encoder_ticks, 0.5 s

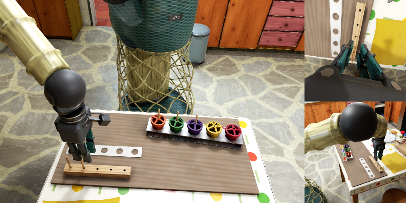R joints 144 56 15 110 -70 -58 -31, 653 -477 825, 1 0 -100, 87 -50 1, 21. Torso joints 531. Camera 1096 -445 1401, -68 26 -68, 35 94 2
3688,2686,2213,3299,1248,1389,1699,21,531

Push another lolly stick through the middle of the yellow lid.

3664,2681,2209,3297,1237,1416,1705,21,531
